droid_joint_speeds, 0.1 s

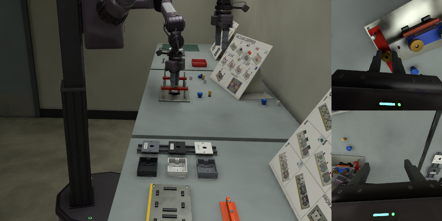R joints 147 45 -145 94 -79 36 130, 494 -351 1155, 0 0 -100, -10 -100 0, 79. L joints 93 -12 -106 85 -73 5 141, 363 -135 930, 0 0 -100, 72 69 0, 22. Torso joints 782. Base. Camera -57 -1633 1390, 23 91 -36, 97 -24 2

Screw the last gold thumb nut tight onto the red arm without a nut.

[0.01, -0.01, 0.00, -0.01, -0.01, 0.02, -0.01, 0.28, 0.26, -0.08, -0.21, 0.13, 0.28, 0.14, -1.85, 1.00, -0.008, 0.000, 0.000, 0.00]
